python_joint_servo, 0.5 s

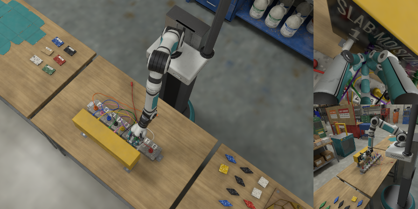R joints -20 52 120 24 -34 103, 597 135 164, 66 0 -75, -24 -95 -20, 9, tips 0 -11 145, 10 -3 144, 4 9 144, -11 13 147, -17 -3 147. Torso joints 935. Base. Camera 1022 525 1965, -37 -22 -90, -61 79 6
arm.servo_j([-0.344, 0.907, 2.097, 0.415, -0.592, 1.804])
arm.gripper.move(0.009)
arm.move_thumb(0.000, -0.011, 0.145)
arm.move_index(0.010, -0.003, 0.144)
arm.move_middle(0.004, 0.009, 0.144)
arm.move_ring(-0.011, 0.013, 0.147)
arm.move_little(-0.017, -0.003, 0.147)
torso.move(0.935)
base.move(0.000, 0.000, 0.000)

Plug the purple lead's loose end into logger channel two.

arm.servo_j([-0.342, 0.901, 2.088, 0.417, -0.598, 1.799])
arm.gripper.move(0.000)
arm.move_thumb(0.000, -0.011, 0.144)
arm.move_index(0.010, -0.004, 0.144)
arm.move_middle(0.005, 0.008, 0.145)
arm.move_ring(-0.006, 0.008, 0.145)
arm.move_little(-0.009, -0.003, 0.144)
